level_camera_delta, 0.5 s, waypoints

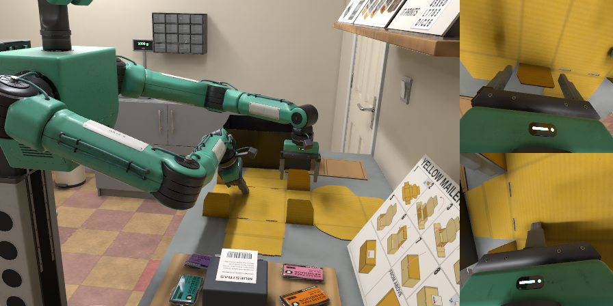R 62 547 1246, 45 85 26, -6 32 -95, 0. L 241 513 1289, -1 100 1, -99 -1 14, 100. Base. Camera 565, 1 32 95, 100 -2 0

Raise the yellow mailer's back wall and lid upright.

R500513501500500501501 L470479505501501506500 B500500500
